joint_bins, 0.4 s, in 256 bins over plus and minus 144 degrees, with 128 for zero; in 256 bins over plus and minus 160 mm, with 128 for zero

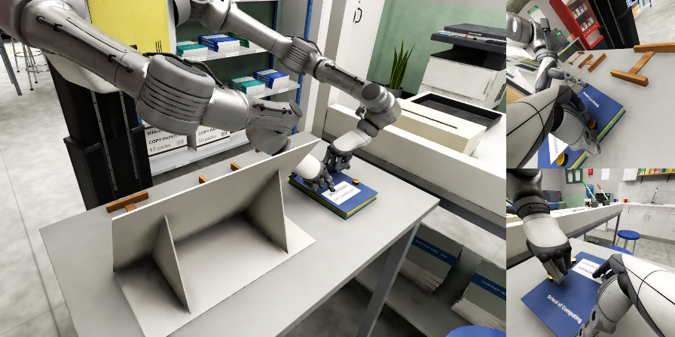R joints 78 12 -95 83 -152 49 -50, 567 207 38, -1 53 -85, 100 -3 -3, 73, tips 9 -10 132, 16 110 135, 7 47 81, -11 43 72. L joints 44 48 -44 75 102 -91 -96, 595 308 27, -2 -2 -100, 53 85 -3, 6, tips 17 -35 122, 18 -68 123, 7 -47 74, -11 -44 66. Torso joints 827. Base. Camera 832 -529 565, -46 70 -55, 82 57 4

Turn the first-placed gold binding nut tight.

128 128 128 128 128 128 128 142 128 128 128 128 128 128 128 128 128 128 128 128 117 135 132 145 119 153 164 28 128 129 128 128 127 128 128 128 130 128 128 130 128 128 128 128
